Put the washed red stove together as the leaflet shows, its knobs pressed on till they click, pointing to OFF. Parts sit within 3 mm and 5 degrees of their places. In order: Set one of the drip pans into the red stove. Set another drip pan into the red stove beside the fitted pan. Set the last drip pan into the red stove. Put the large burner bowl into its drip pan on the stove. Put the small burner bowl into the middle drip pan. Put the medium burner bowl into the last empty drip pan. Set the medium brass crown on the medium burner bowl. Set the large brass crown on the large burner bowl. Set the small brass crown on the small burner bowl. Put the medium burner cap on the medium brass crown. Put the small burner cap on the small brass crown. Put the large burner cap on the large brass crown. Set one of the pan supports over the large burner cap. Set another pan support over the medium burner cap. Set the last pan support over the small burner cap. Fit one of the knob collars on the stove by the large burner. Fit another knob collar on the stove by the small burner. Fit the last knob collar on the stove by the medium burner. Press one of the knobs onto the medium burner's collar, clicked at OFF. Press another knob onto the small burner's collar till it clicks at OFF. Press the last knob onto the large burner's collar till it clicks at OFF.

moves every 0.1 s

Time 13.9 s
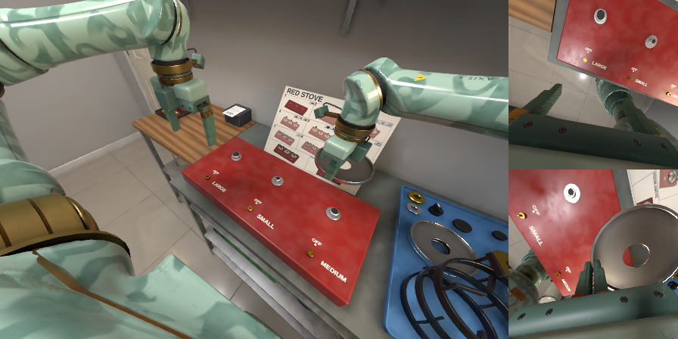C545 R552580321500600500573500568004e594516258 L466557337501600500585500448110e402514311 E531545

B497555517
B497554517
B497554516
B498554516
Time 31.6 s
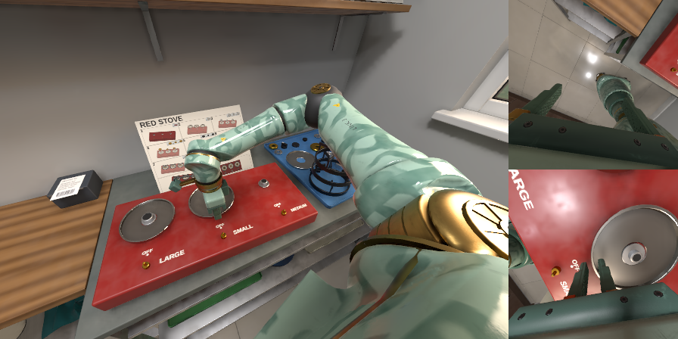C539 R474609326500600500460500592019e541531341 L387560225500600501576500565110e390516153 E459540

R509480511
R518485521500504500500
R529493531500508500500
R537499537499512500500
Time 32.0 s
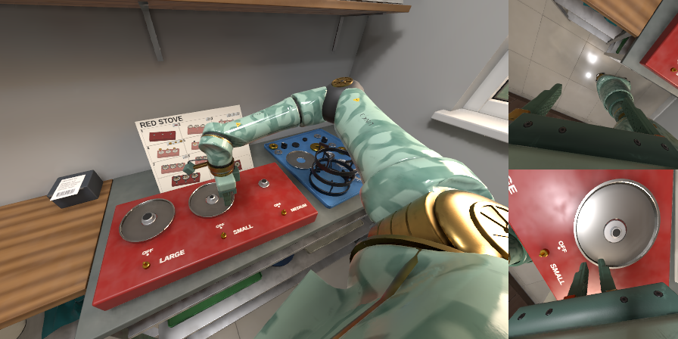C539 R484604336500600500468500595019e551528342 L387560225500600501576500565110e390516153 E459540

R540500538500515500500
R541501538500517500500
R541501539500517500500
R540501540500517499500e531502493
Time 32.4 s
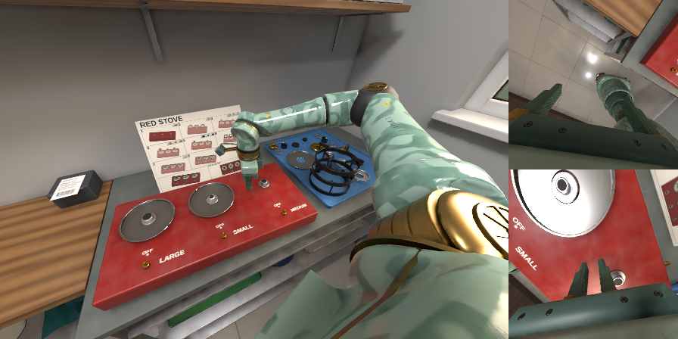C539 R499604351499600499489500599019e568530340 L387560225500600501576500565110e390516153 E459540

R539501540501516499500e525501493
R539501539501516499500e522502493
R539501540500517500500
R539502540500517500500
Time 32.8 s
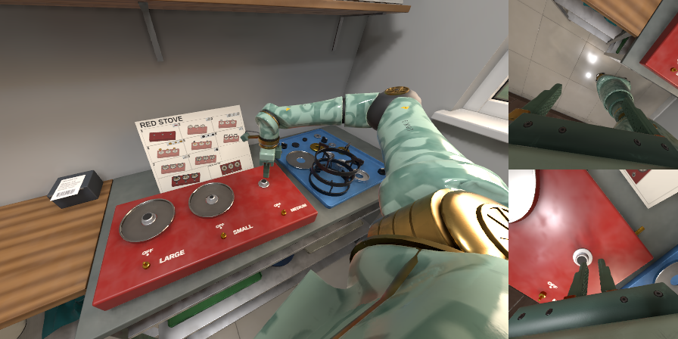C539 R515605368499600499514501599019e578532337 L387560225500600501576500565110e390516153 E459540

R539504540501517500500
R538506539501516499500
R538508540500516499500
R538510540500517500500
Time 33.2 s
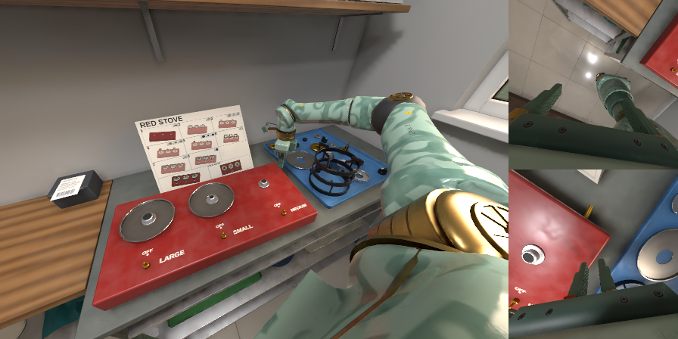C539 R534608387500600499540501592019e581534335 L387560225500600501576500565110e390516153 E459540

R538512539501517500500
R537514538501515499500
R533516535501512499500
R527515530501508500500
